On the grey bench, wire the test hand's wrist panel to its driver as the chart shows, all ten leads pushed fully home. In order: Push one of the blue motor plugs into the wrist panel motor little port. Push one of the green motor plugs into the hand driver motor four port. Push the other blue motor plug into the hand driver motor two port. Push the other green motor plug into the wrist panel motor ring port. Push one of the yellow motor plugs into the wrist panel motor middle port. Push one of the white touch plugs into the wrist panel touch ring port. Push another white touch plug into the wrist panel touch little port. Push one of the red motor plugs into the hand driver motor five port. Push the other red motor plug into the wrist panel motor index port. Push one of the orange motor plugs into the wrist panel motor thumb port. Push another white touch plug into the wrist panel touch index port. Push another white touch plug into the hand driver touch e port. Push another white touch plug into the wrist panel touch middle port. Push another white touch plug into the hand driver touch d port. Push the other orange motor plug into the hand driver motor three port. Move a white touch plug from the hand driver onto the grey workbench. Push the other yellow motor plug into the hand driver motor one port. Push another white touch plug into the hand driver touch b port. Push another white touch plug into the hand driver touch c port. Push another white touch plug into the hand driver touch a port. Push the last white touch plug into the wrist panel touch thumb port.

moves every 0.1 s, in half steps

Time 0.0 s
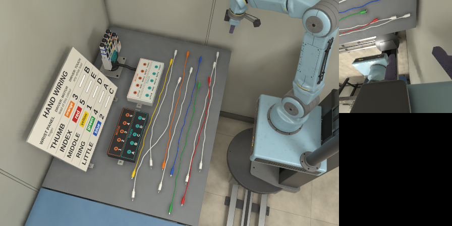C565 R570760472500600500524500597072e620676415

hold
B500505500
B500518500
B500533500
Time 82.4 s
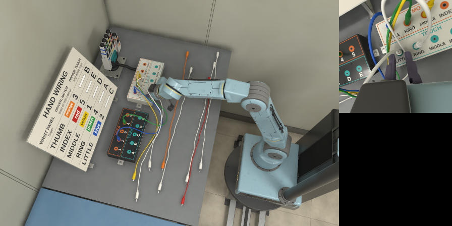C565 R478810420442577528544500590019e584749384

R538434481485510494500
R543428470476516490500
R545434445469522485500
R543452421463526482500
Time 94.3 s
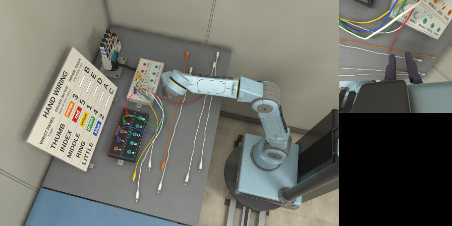C565 R501794412482594528467468589019e591746382

R591510557523472462500
R590516555523470462500
R588520556523470462500
R590524555522470461500
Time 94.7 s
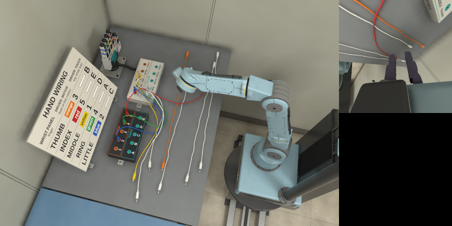C565 R523797425502590543437468571019e599742381

R587526555523470462500
R588526556523470462500
R587524555523472462500
R589524554522470461500
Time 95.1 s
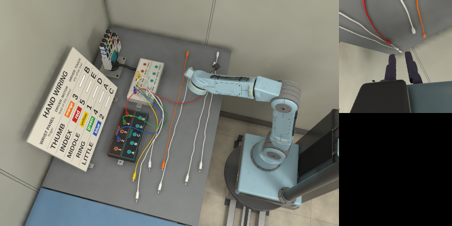C565 R542803437515580558415480549019e607740379

R579530548521472463500
R560538538520474466500
R539546524518476470500
R517546511513482479500
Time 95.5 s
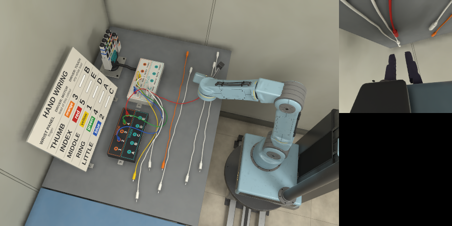C565 R554811444520567571405497530019e611739378

R504536503507488487500
hold
R500502500502500499500
hold
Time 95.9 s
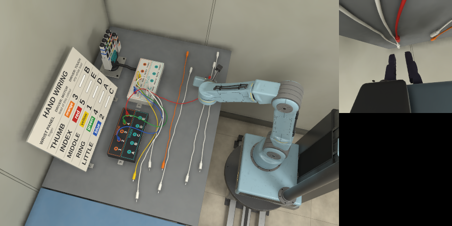C565 R554815444520564574404500527019e609739379

hold
hold
R503514519500502500500
R507528537
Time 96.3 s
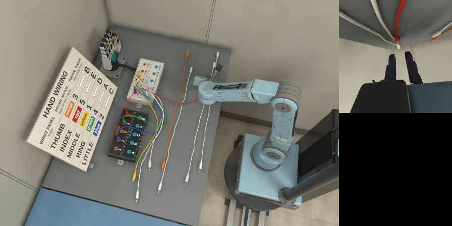C565 R555817447521564574404500528019e608740380

R506534540500502500500
R507530528
R504528516
R500526504e493506516
